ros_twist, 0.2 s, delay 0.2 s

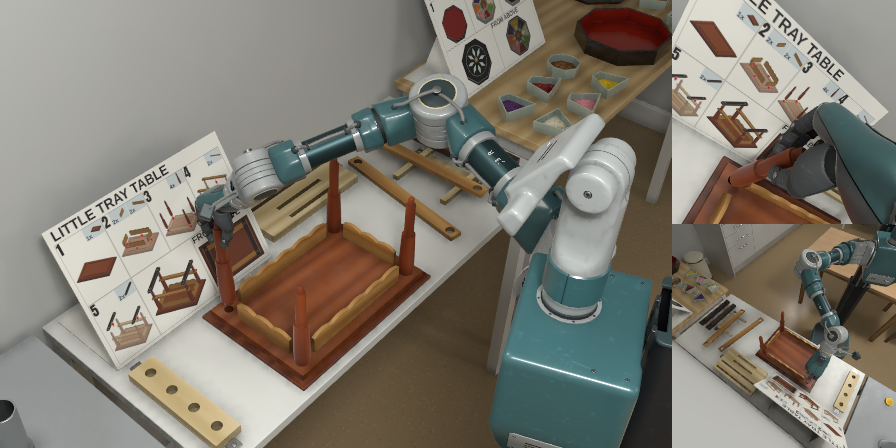R 686 -231 217, 0 0 -100, 94 -35 0, 13, tips 15 32 125, 21 59 126, 4 59 125, -10 40 66, -21 39 60. Base. Camera 66 808 1308, 26 -70 -66, -94 -35 1

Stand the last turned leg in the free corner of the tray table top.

twist: {linear: {x: -0.002, y: 0.002, z: -0.012}, angular: {x: 0.00, y: 0.00, z: 0.00}}
gripper: {position: 0.000}
thumb: {thumb_x: 0.000, thumb_y: 0.000, thumb_z: 0.000}
index: {index_x: 0.000, index_y: 0.000, index_z: 0.000}
middle: {middle_x: 0.000, middle_y: 0.000, middle_z: 0.000}
ring: {ring_x: 0.000, ring_y: 0.000, ring_z: 0.000}
little: {little_x: 0.000, little_y: 0.000, little_z: 0.000}
cmd_vel: {linear: {x: 0.000, y: 0.000}, angular: {z: 0.00}}
